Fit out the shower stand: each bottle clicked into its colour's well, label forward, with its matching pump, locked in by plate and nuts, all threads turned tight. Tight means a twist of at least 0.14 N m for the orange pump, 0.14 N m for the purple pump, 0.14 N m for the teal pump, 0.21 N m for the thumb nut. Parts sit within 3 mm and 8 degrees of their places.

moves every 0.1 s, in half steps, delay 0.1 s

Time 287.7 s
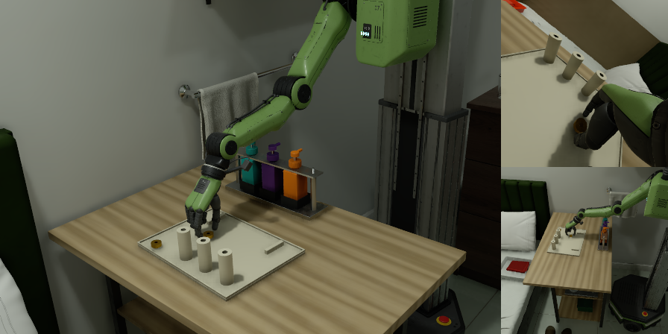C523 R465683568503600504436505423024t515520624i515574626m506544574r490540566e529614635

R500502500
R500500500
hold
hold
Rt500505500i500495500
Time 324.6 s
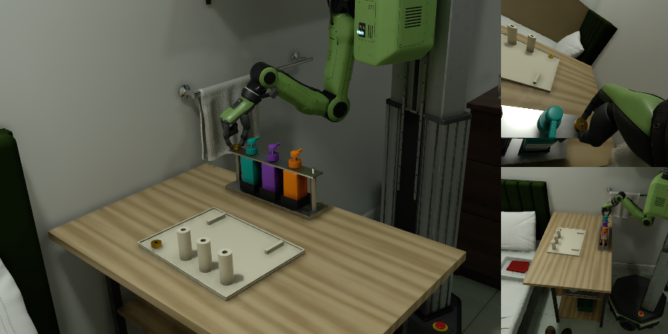C523 R487655648501600497404500471010t510529624i516564625m507545563r490542556e566641687

R500500504479534496500
R500500504488518498500
R499500503t512522492
hold
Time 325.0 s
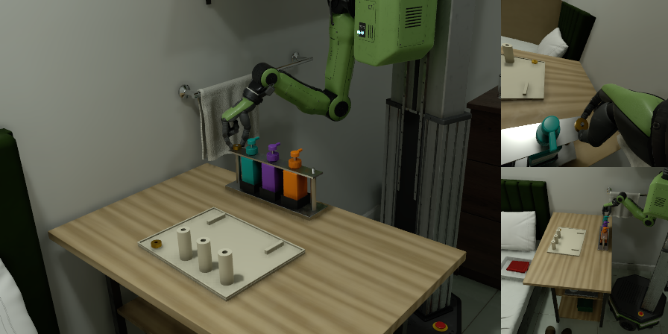C523 R487655648502599484401500489009t510530623i517564625m507545563r489543556e567641690

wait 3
R498500501t513523492
hold
hold
Rt506512497i500489497
Rt499500500i500499500
Rt499499500i500501500
Rt500498500i501503500
Rt500498500i500503500
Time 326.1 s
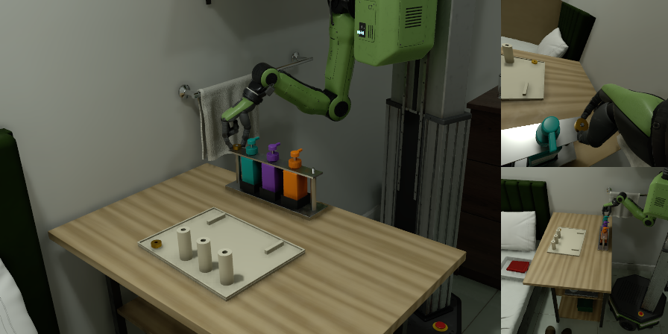C523 R487655648502599484401500489013t511527624i517565625m507545563r489543556e567641690

hold
Rt500499500i500500499
Rt501498500i499500500m500499503r500499502
Rt503498500i499501500m500499507r500499505
Ri499502501m500498507
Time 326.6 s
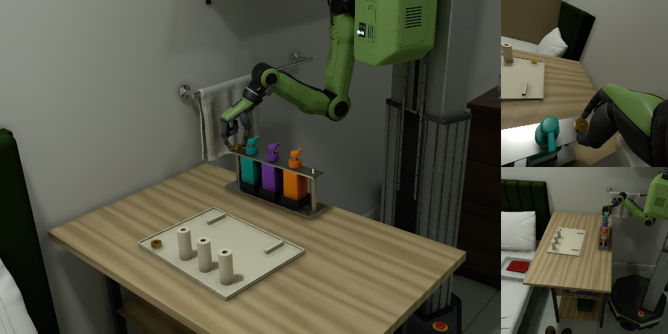C523 R486655648502599484401500489016t512525624i516567625m507544565r489542557e567641690

Ri499502500m499500506r501499506
Rt501500500m499500505r501499505
Rm500500502r500499504
Rm500500502r500499503
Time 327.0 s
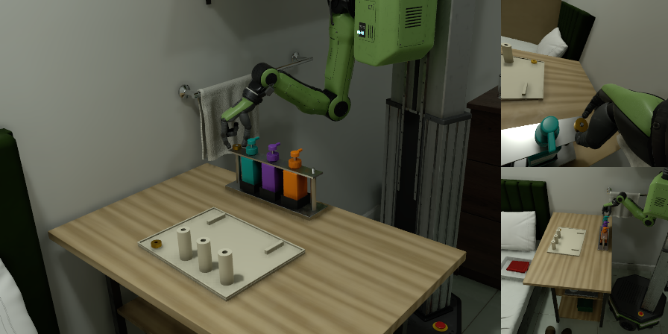C523 R486655648502599484401500489018t514524624i515570625m506543573r490541564e567641690

hold
Rr500500501
hold
Rm500500501
hold
R502500499
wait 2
R499500498
hold
R499500498500498500500
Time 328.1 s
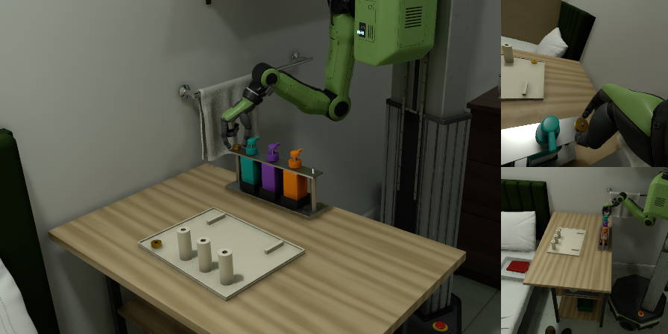C523 R487655648502599484401500489018t514524624i515570625m506543574r490540566e567641690

R501500497507490501500
R501500497514478503500
R502500495525462507500
R503500492532448511500
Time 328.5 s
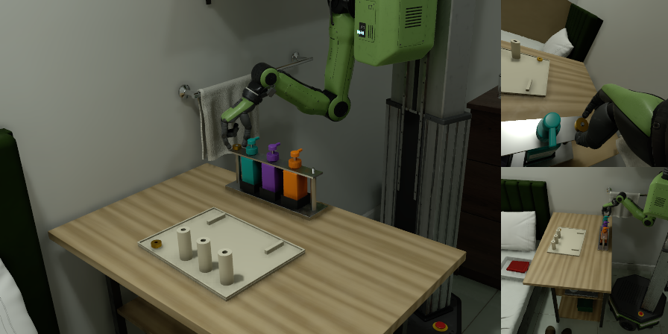C523 R487655648501600491402500479018t514524624i515570625m506543574r490540566e567641689

R503500492534444514500
R504502494533446517500
R505502496526456516500
R503500497517470510500
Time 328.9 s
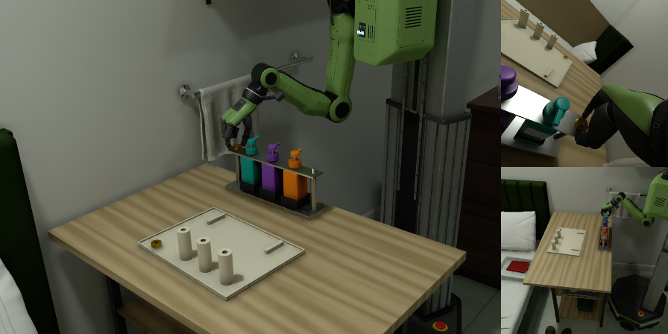C523 R487655647490599513418499443018t514524624i515570625m506543574r490540566e567641685

R501500497509486505500
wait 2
R500500500500500500500
Rt501503500i500497500
hold
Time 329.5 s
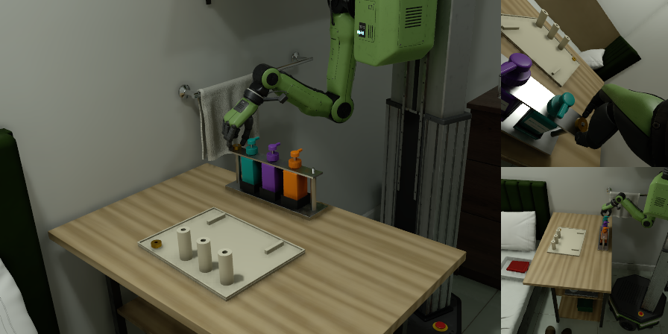C523 R487655647485597517424500435018t514524624i515570625m506543574r490540566e568642684

Rt501503500i500496500
Rt500498500i499496500
hold
Rt501505499i501495499
Rt502520495i503482494m500500498r500500497
Rt503531489i505471488m500500497
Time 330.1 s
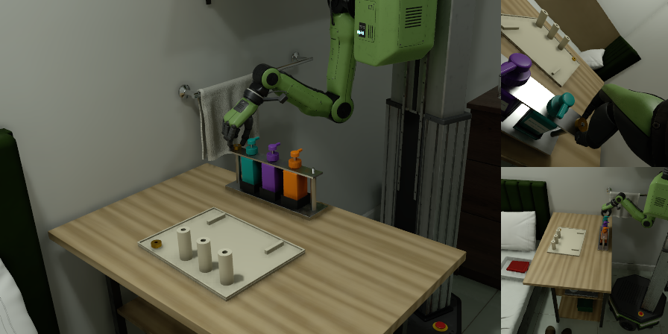C523 R487655647485597517424500435015t515525624i515566625m506543574r490540566e568642684

Ri505472488m500500497r500500497
Rt503530489i504470487m500500497r500500497
Rt504530488m500500497
Rt506532487i506469486m500500497r500500497
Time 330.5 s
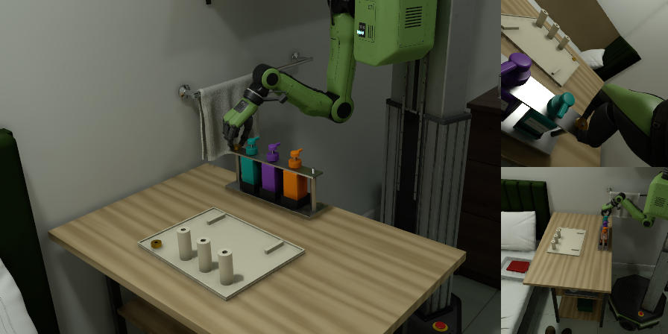C523 R487655647485597517424500435011t514528624i515564625m506543571r490540562e568642684

Rt506533486i504468484m500500497r500501497
R500498500499502498500m500500497
R499498503491516493500t507534486i505468485m500500497r500501497
R498498505482532488500
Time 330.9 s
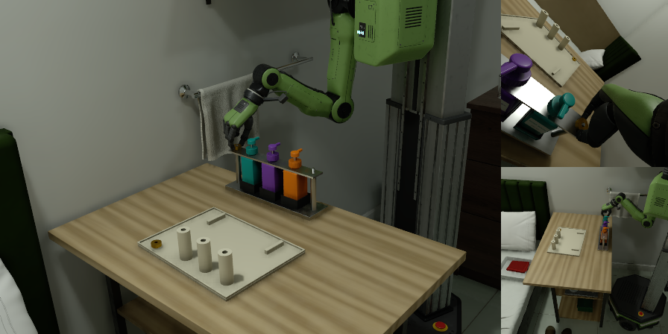C523 R487655647486597517424500436010t513528624i516564625m506543567r490541559e568642684

R496498506477540486500m500501498r500501498
R496498506478542487500
R497498508476542488500
R499498507475542491500t505526490i504475490m500501498r500501499
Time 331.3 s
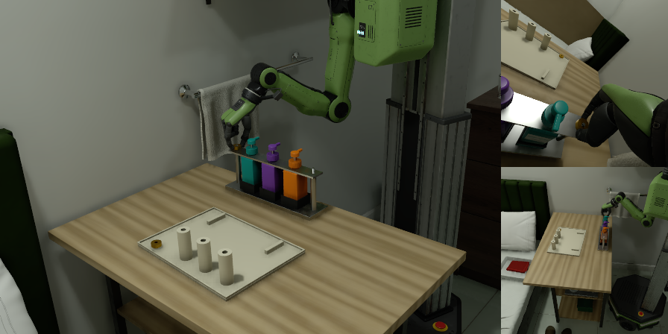C523 R487655647497600505410500457010t514529624i516564625m506544564r490542556e566641686

R500498506474542493500t505520494i502482494
R500498504474540495500t507523492i501478491
R501498502483524496500t508526490i500474489
R501500502493510499500t510530488i504472487
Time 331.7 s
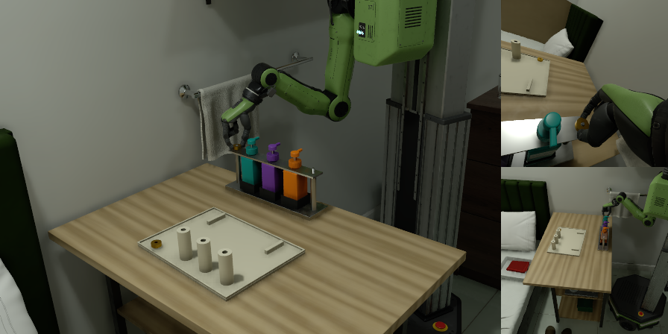C523 R487655647502599486401500485010t511529623i516564625m506545562r490543555e567641689

Rt512532486i505469485
Ri501468484
Ri503469485
Rt512533486
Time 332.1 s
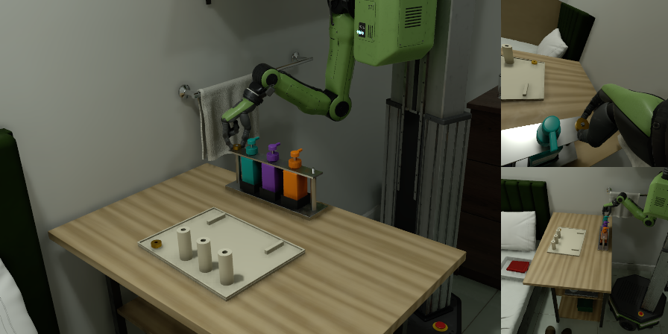C523 R487655647502599483401500489010t511530623i516563625m506545562r490543555e568642690

Rt510525491i503476490
R500498500t503509498i500491498
Rt499499500i499501500
Rt500498500i499502500
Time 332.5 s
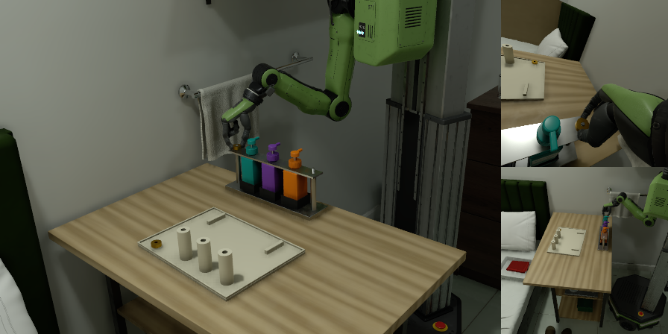C523 R487655647502599483401500489010t511529623i517564625m506545562r490543555e568642690

Rt501497500i500503500
Rt501497500
hold
Rt501498500i499501500m500499504r500499503
Rt503498501i499501500m500499506r500497506
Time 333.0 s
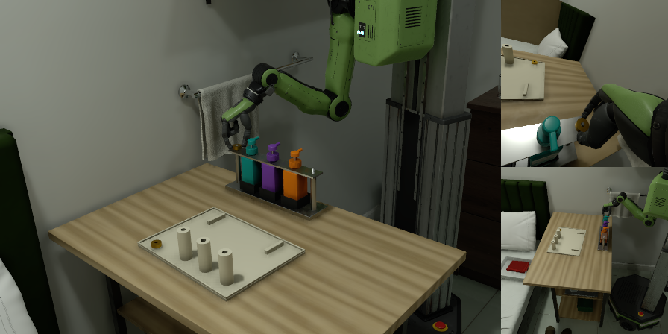C523 R487655647502599483401500489016t511525623i517567625m506545562r490543555e568641690

Rt503499501i499502500m500500506r500498508
Rm500500506r500498506
Rt501500500m500499505r500500504
Rt501500500m500499504
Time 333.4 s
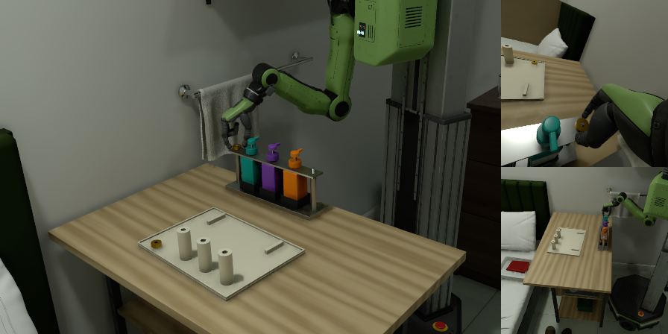C523 R487655647502599483401500489018t514524624i516569625m506544569r490540563e568641690

R500498500m500500502r500500502
R500488500503496501500m500500502
R500476500509488501500
R501474497521470504500
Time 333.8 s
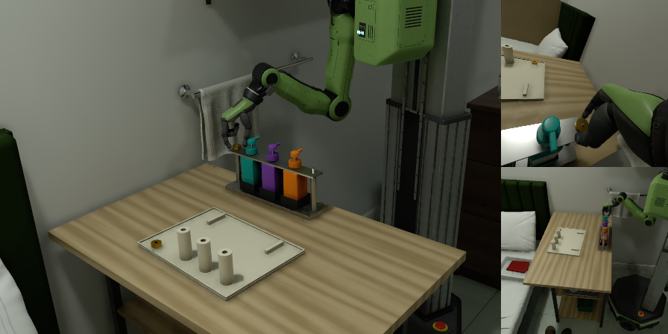C523 R487654647501599484401500488018t515524624i516570625m506543573r490540566e567641690

R502482495529454508500
R504490494533446513500
R504494494531446513500
R503496497524458512500
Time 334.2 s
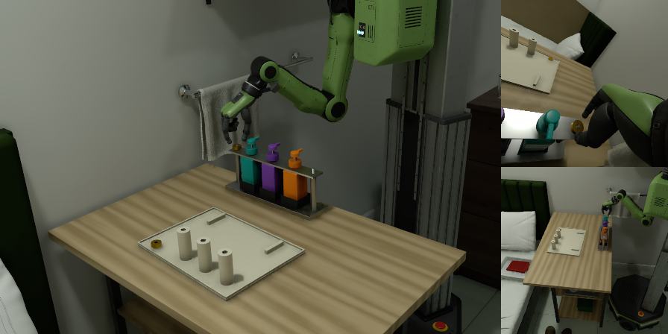C523 R487650648498600503408499461018t515524624i516570625m506543574r490540566e564641686

R503498497516470509500
R501500497509484505500
hold
R500500500
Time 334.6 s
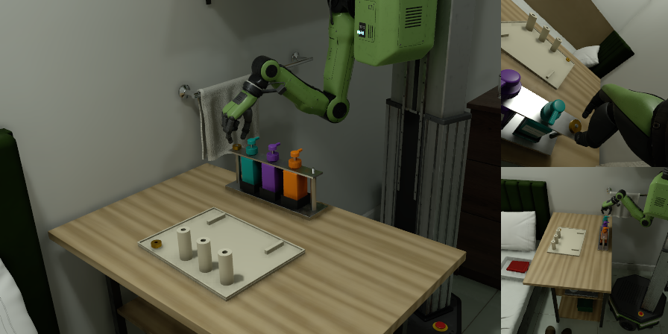C523 R487650647489598515419500441018t515524624i516570625m506543574r490540566e565641684

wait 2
Rt500496501i500505501m499500504
Rt500485502i500516502m499503520
Rt500473501i503525501m498524542
Rt501470498i507528498m498555545
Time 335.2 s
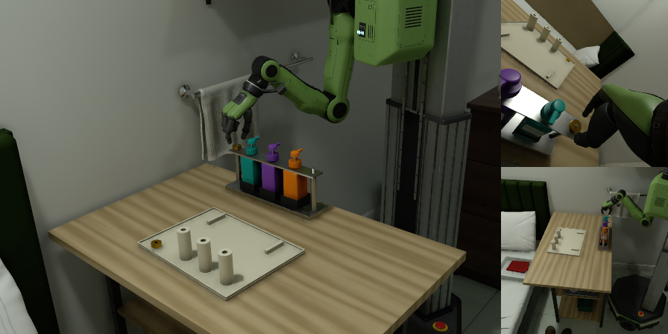C523 R487650647489598515419500441026t514519625i516576627m506543581r490540566e565641684

Rt501478496i506520496m500553528
Ri505510497m502540508
Rt500496499m502517500
hold
